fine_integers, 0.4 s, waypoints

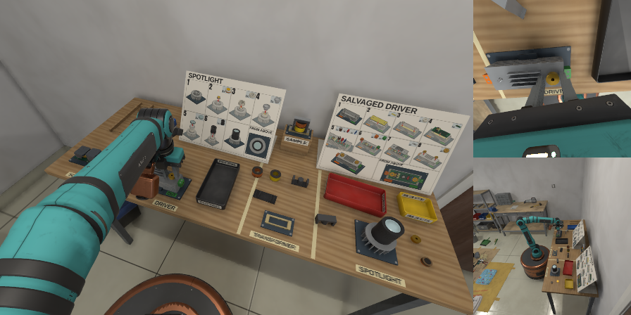R 409 268 76, 0 1 -100, 46 -89 0, 30. Base. Camera 158 -193 674, 56 40 -73, 60 -80 2
40949,26799,7556,-30478,-7424,-34,3024,0,0,0

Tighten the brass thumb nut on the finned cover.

40997,26837,7588,-30516,-7418,-15,24,-7,37,1
